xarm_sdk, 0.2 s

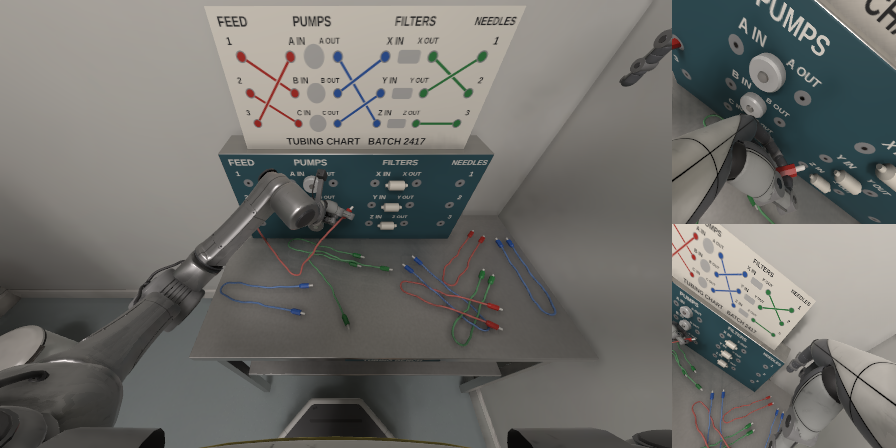R 411 -384 611, 0 0 -100, 100 0 0, 73, tips 9 -10 133, 17 112 134, 7 47 80, -11 44 71. L 619 -37 222, 21 -84 -51, -71 -49 51, 3, tips 17 -37 122, 19 -62 123, 7 -49 67, -11 -46 61. Base. Head 0 46. Camera 135 -2 686, 69 0 -72, 0 -100 0
right.set_servo_cartesian([411.1, -384.2, 611.4, -179.9, -0.2, 90.1])
right.set_gripper_position(601)
right.move_thumb(8.7, -10.1, 133.0)
right.move_index(16.9, 112.1, 134.2)
right.move_middle(6.6, 46.8, 80.0)
right.move_ring(-10.6, 43.7, 71.3)
left.set_servo_cartesian([619.2, -37.3, 221.7, 134.8, -44.1, -20.6])
left.set_gripper_position(22)
left.move_thumb(17.4, -36.7, 121.7)
left.move_index(18.9, -61.9, 123.1)
left.move_middle(7.1, -49.2, 67.4)
left.move_ring(-10.8, -46.3, 60.5)
base.move(0.0, 0.0, 0.0)
head.move(0.0, 45.9)

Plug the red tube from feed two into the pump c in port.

right.set_servo_cartesian([411.1, -384.2, 611.6, -179.8, -0.1, 90.1])
right.set_gripper_position(606)
right.move_thumb(8.8, -9.9, 133.1)
right.move_index(17.1, 112.3, 134.8)
right.move_middle(6.6, 46.8, 79.9)
right.move_ring(-10.6, 43.7, 71.2)
left.set_servo_cartesian([622.2, 9.4, 189.0, 124.7, -38.1, -2.4])
left.set_gripper_position(0)
left.move_thumb(18.4, -61.6, 110.9)
left.move_index(23.8, -38.0, 108.2)
left.move_middle(7.2, -48.9, 66.8)
left.move_ring(-10.8, -46.3, 60.6)
